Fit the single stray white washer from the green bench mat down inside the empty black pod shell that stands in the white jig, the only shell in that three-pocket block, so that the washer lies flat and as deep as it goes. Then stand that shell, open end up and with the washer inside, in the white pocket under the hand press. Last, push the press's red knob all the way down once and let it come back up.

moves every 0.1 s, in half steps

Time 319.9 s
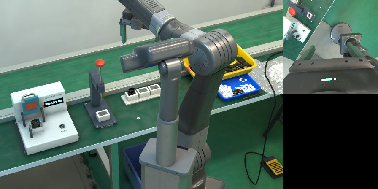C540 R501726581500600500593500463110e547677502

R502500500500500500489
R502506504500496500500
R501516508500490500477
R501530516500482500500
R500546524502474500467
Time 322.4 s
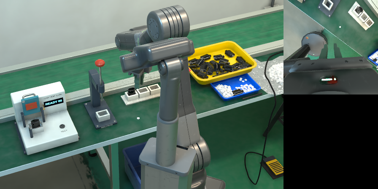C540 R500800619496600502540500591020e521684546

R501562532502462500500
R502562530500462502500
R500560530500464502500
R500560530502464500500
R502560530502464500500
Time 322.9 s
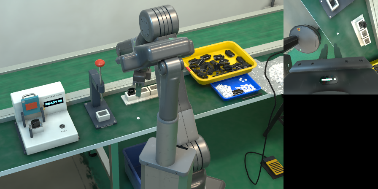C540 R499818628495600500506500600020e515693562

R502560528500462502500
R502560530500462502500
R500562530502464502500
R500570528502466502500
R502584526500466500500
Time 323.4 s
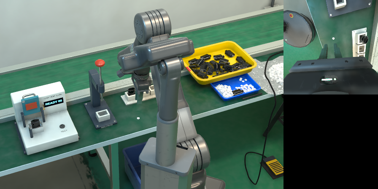C540 R499837637494600498471500596020e511705578

R500590522500474500500
R499590512502484502500
R502572502
R502548500502498500500
R500524500
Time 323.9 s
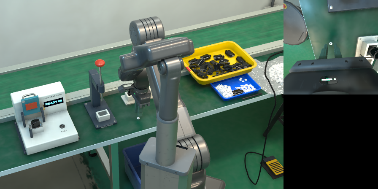C540 R499857640494600497460500592020e507719591

R500508498
hold
hold
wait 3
R502498496
R502496496
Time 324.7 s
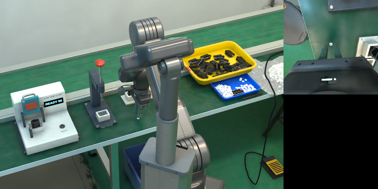C540 R499857639494600498461500592020e506720591

hold
R500498498
hold
R500500498
R498508498
R496518500
R496522500
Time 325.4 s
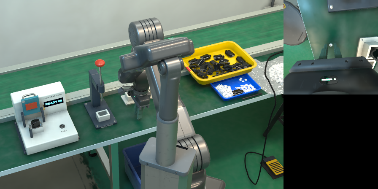C540 R499858640494600498461500592020e506721592

R498522498
R500516498500500500500
R502512498
hold
hold
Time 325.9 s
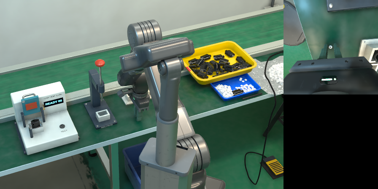C540 R498862640494600497461500592020e505724594

R502506498
R502502498500500500497
R502502498500500500496
hold
hold
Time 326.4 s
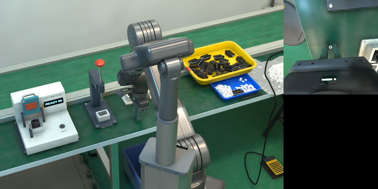C540 R498862640494600497461501592016e505724593

R502502498500500500497
hold
R502502498502500500497
hold
R502502496500500500500
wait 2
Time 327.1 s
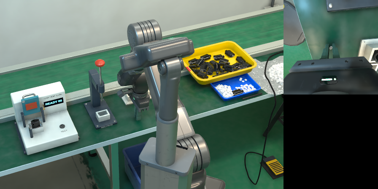C540 R498862640494600498461500592011e505724593

R500498498
hold
hold
hold
R502498498500500500509
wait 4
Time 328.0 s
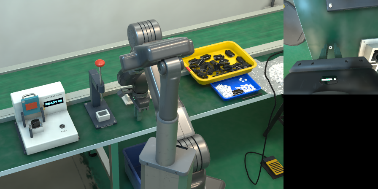C540 R499862640494600497461500592020e505724593

hold
R504500498
R506502498500500500497
R506502498500500500496
hold
R504502498
R504502498500500500497
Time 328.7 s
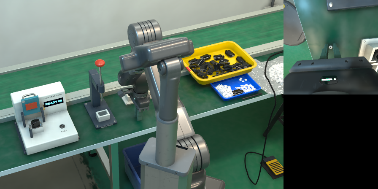C540 R499862640494600497461500592016e505724594

hold
R504502498500500500497
hold
hold
R502502498
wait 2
R500498498
hold
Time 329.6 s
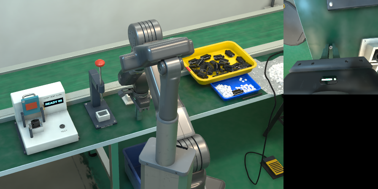C540 R499862640494600497461500592011e505724594

hold
hold
R502498498500500500508
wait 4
R504500500
R506500500502500500500
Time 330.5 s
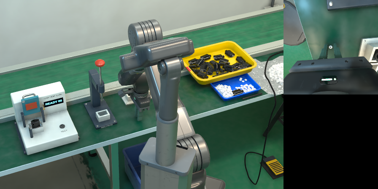C540 R499862640494600497461501592019e505724594

hold
hold
R502500498
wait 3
R502500498500500500497
hold
hold
R502500498500500500496
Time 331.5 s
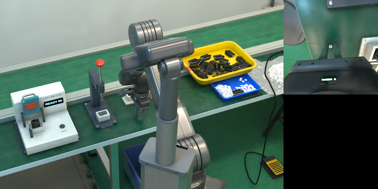C540 R500862640494600497461500592016e506724594

hold
R502500498500500500497
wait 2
R500500498500500500497
hold
R500500498500500500494
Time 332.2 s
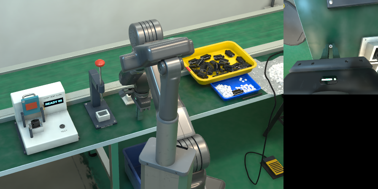C540 R500862640494600497461500592011e506724594

R500500498500500500495
hold
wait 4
R500492498
R500486498
R502484498
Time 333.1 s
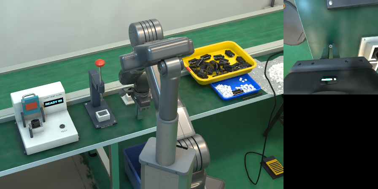C540 R500861640494600497461500592011e506723593

R502486498
R500490498
hold
hold
hold
R502480498
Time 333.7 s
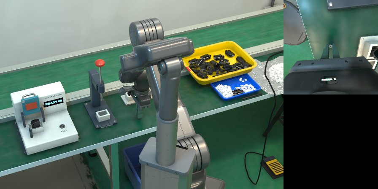C540 R500859640494600497461500592011e506722592

R502458498
R500434500
R498416506
R491416533
R485432561
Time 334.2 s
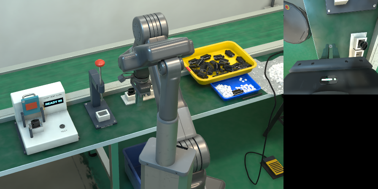C540 R499841643494600497461500592011e509712585

R477462584
R474486596
R474498594
R477498584
R485504559
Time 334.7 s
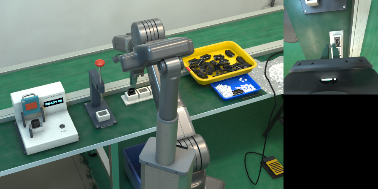C540 R492837668494600496461501592011e507724595

R493512532
R497508512
hold
R500498498
hold
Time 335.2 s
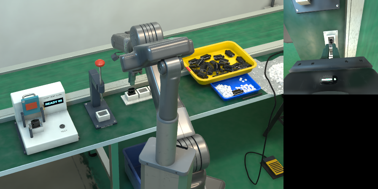C540 R491838673494600497461500592011e507729598

R502500498
R502508498
R500518498
R500528498
R500530500
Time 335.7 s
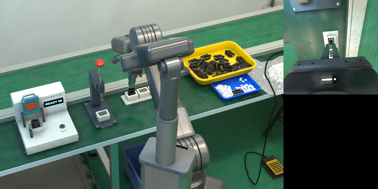C540 R491843673494600497461501592011e506731599

R500524500
R502516498
hold
R500500498
R500498498
hold
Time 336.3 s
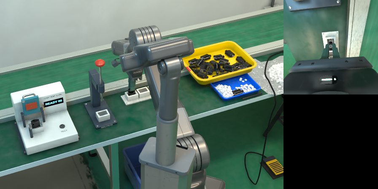C540 R491847673494600497461500592011e506734600

R502498498502498500510
R500498498502498500507
R500498498500500500500
hold
hold
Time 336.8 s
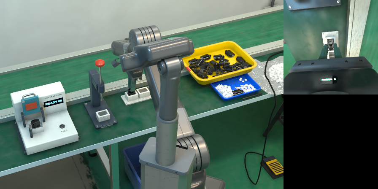C540 R491847673494600497460500592019e506733600

hold
R500496496500500500506
R494488496
R489480493500500500512
R481470488
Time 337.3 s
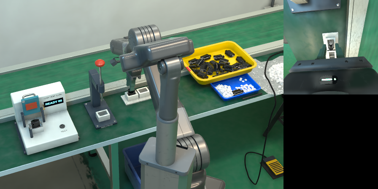C540 R489844672494600497460500592030e505732599

R477464486500500500506
R481468490
R487480493
R494490496
hold
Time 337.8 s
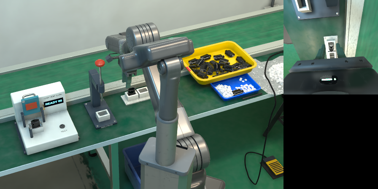C540 R485839671494600497460500592036e503728596

hold
hold
R502500498500500506500
R504504498497500512500
R508510501492500519500
R510514503488500527500
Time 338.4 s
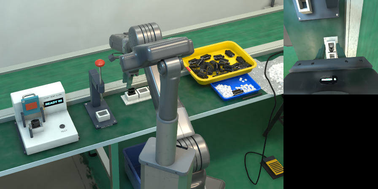C540 R486840671485599494460500592036e506729598

R512516503485500531500
R512514503485500533500
R512514501485500533500
R512514503487500535500
R510516503487500535500
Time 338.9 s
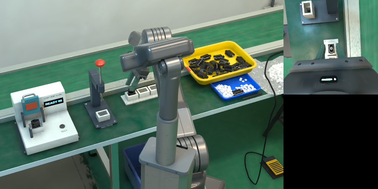C540 R488844672460590482460500592036e517739607

R508516501485500533500
R504516498487500531500
R502516498490500529500
R502514498492500521500
R500510498493500513500
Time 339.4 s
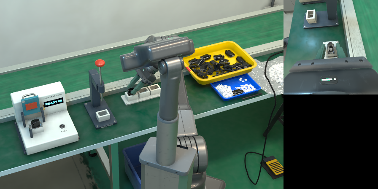C540 R490850673435571472460500592036e526752613

hold
hold
hold
R500498496500500500482
hold
hold
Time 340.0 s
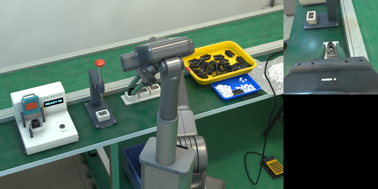C540 R489850673433568471460500592036e527754614

R502498498
hold
hold
hold
R500498498502500500496
hold
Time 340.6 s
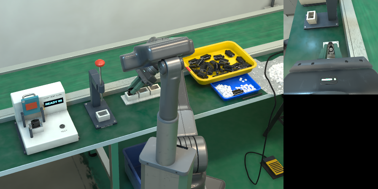C540 R490850673433568471460500592021e527753614

hold
R500484498
R500468498
R500454494
R497450486
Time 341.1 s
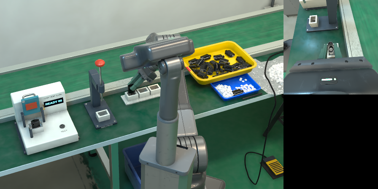C540 R489843672433569471460500592021e527749612

R482466454
R466488421
R457496404
R456498404
R449498410
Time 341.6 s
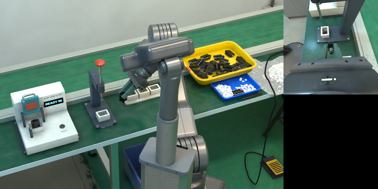C540 R479841650433568472461499592021e521732604

R438498419
R429498436
R423498456
R434502469
R454506478
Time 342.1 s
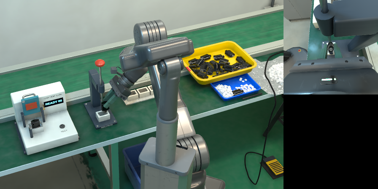C540 R460841637433569471460500592021e510726597

R477514488
R493518493
R500512498
hold
R502498498
hold
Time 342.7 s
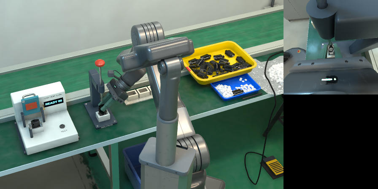C540 R458844636433569471460500592021e508728597

hold
R502502498
R502506498
R500508498
R500508498
R500508498
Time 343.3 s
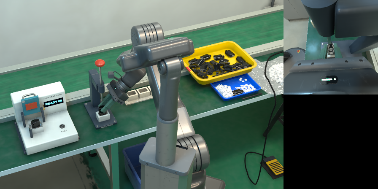C540 R458846636433569471460500592021e507729598

R502506498
R502506498
R500508498
R500508498
R500506498
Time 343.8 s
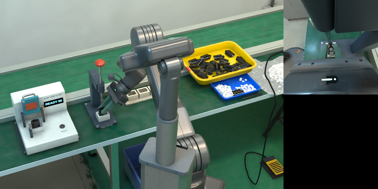C540 R458849636433568471460500592021e507731599

hold
hold
R502500498500500500519
hold
hold
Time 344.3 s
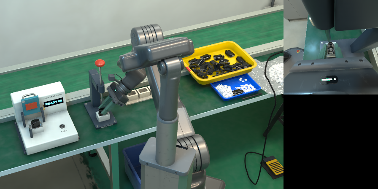C540 R458849636433568471460500592024e507732600

R500500498
hold
hold
R508494501
R522486506500500496500
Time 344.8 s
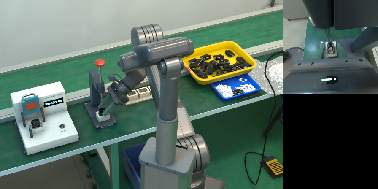C540 R460849637433569471460500592040e507731600

R535470513503500492500
R545450518507500489500
R543430515509500483492
R527412508510500477500
R512402501510500475486
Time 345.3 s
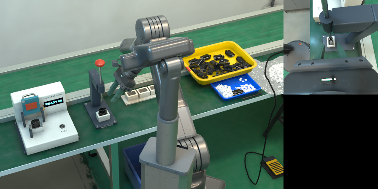C540 R469831641445580477460500592036e511718592

R506400498510500473500
R506400500512500473493
R506398500512500473500
R506398500510500473493
R506398500510500473500
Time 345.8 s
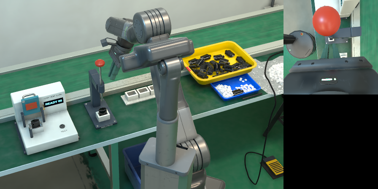C540 R470806641465592485461500592012e510701573

R506398500512500473496
R508398501512500475500
R498402496512500473494
R483408491512500471500
R463434481510500475500
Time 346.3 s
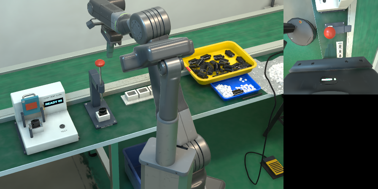C540 R470779641490599496461500592000e508694560

R444472473507500483500
R448504476505500488500
R471522486
R493520493
R500510496
